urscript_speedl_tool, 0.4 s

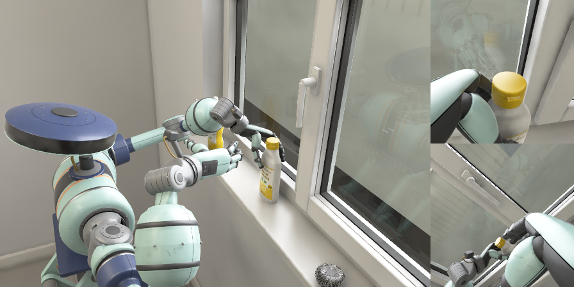R -8 452 827, -9 16 98, 99 13 7, 96, tips 15 -12 123, 21 106 124, 4 106 125, -13 107 122. L 173 630 1043, 29 80 -53, -87 -1 -49, 61, tips 15 -10 124, 21 -86 126, 4 -85 125, -12 -86 122. Camera 1849, 0 48 88, 100 0 0

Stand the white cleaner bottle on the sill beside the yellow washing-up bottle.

speedl(in_tool([0.000, 0.000, 0.000, 0.00, 0.00, 0.00]), a=5) # right
rq_move(0) # right
set_thumb([0.000, 0.000, 0.000]) # right
set_index([0.000, 0.000, 0.000]) # right
set_middle([0.000, 0.000, 0.000]) # right
set_ring([0.000, 0.000, 0.000]) # right
speedl(in_tool([0.000, 0.000, 0.000, 0.00, 0.00, 0.00]), a=5) # left
rq_move(165) # left
set_thumb([0.000, -0.034, 0.000]) # left
set_index([0.000, 0.034, 0.000]) # left
set_middle([0.000, 0.034, 0.000]) # left
set_ring([0.000, 0.034, 0.000]) # left
